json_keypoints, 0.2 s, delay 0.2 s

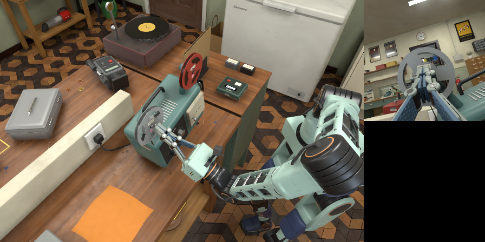R 554 -57 1152, 66 -62 42, -68 -73 0, 0. Camera 595 502 1803, -13 -66 -74, -98 20 -1
{"arm": {"points": [474.7, 17.8, 1101.2, 560.9, -49.2, 1151.9, 547.2, -63.9, 1151.9]}}

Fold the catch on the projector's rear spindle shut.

{"arm": {"points": [476.1, 16.5, 1118.6, 562.3, -50.5, 1169.3, 548.6, -65.1, 1169.3]}}
